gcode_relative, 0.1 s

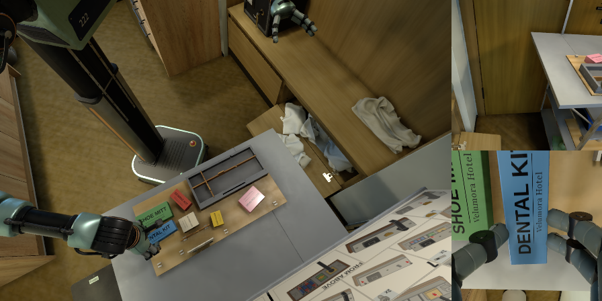R 337 -514 80, 0 0 -100, 75 -67 0, 30, tips 0 -24 145, 12 24 146, -12 24 147. L 636 268 257, 55 -81 -20, -82 -57 6, 126, tips 0 75 145, 12 -74 147, -12 -74 147. Base. Camera 602 -469 830, -14 38 -91, 96 26 -4

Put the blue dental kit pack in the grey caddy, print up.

T1 G91 G1 X5.0 Y9.2 Z9.4 A-0.1 B-0.1 C5.2 S15.5
